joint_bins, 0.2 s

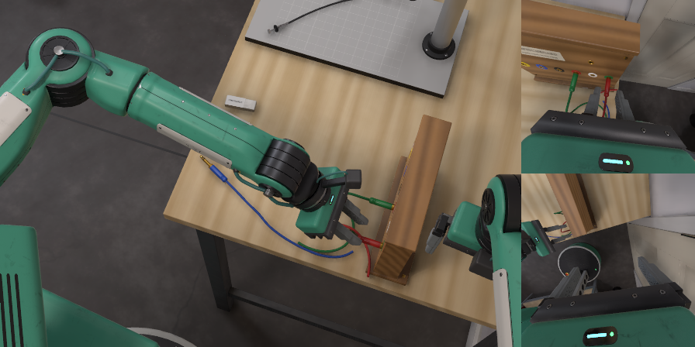R joints 2 116 15 109 120 -96 24, 429 -479 373, 0 0 -100, 0 -100 0, 110. L joints 90 -5 -100 86 -95 38 9, 494 -311 130, 6 -66 -75, -100 -8 0, 28. Torso joints 594. Base. Camera 55 -344 1333, 36 17 -92, 42 -91 -1

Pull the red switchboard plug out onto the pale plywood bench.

128 128 128 128 128 128 128 255 124 121 126 119 125 126 129 66 128 128 128 128
